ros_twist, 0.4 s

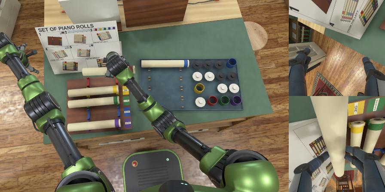R 657 186 140, 6 32 -95, -99 10 -3, 35, tips 0 -26 145, 12 27 147, -12 25 146. L 746 586 195, 49 8 -87, -83 -26 -49, 126, tips 0 75 145, 12 -74 147, -12 -74 147. Base. Camera 159 47 1194, 30 -3 -95, -12 -99 0

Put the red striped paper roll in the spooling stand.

right_twist: {linear: {x: -0.024, y: 0.175, z: -0.101}, angular: {x: 0.01, y: 0.10, z: 0.16}}
right_gripper: {position: 0.021}
right_thumb: {thumb_x: 0.000, thumb_y: 0.000, thumb_z: 0.000}
right_index: {index_x: 0.000, index_y: 0.000, index_z: 0.000}
right_middle: {middle_x: 0.000, middle_y: 0.000, middle_z: 0.000}
left_twist: {linear: {x: 0.000, y: 0.000, z: 0.000}, angular: {x: 0.00, y: 0.00, z: 0.00}}
left_gripper: {position: 0.126}
left_thumb: {thumb_x: 0.000, thumb_y: 0.000, thumb_z: 0.000}
left_index: {index_x: 0.000, index_y: 0.000, index_z: 0.000}
left_middle: {middle_x: 0.000, middle_y: 0.000, middle_z: 0.000}
cmd_vel: {linear: {x: 0.000, y: 0.000}, angular: {z: 0.000}}
